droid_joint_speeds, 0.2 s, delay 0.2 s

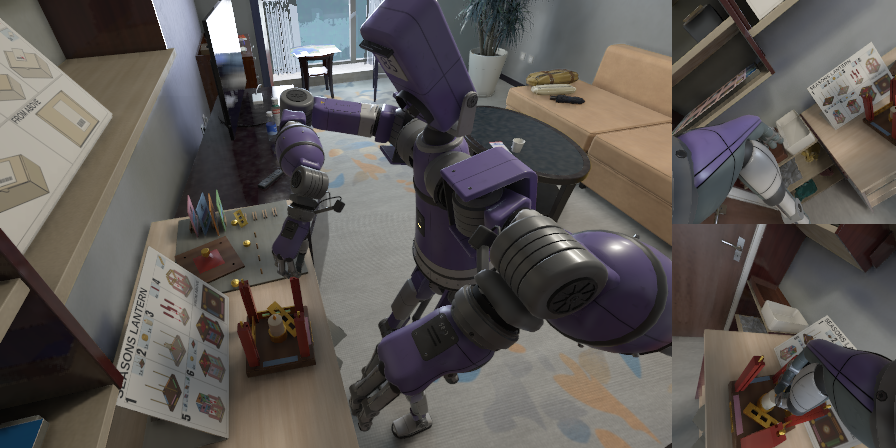R joints 114 24 -104 119 62 -55 62, 395 69 246, 0 0 -100, 71 70 0, 0, tips 14 40 124, 21 50 124, 4 55 125, -10 40 66. L joints 86 107 -39 103 103 -86 2, 300 500 463, 0 0 -100, -100 0 0, 96, tips 15 12 123, 21 -106 124, 4 -106 125, -13 -107 122. Torso joints 519. Base. Camera 414 689 893, -15 -76 -63, -97 23 -4

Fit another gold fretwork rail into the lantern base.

[-0.05, -0.18, 0.05, 0.09, -0.16, -0.60, 0.86, 1.00, 0.000, 0.000, 0.000, 0.000, 0.000, 0.000, 0.000, 0.000, 0.000, 0.000, 0.000, 0.000, 0.00, 0.00, 0.00, 0.00, 0.00, 0.00, 0.00, 0.00, 0.000, 0.000, 0.000, 0.000, 0.000, 0.000, 0.000, 0.000, 0.000, 0.000, 0.000, 0.000, 0.000, 0.000, 0.000, 0.00]
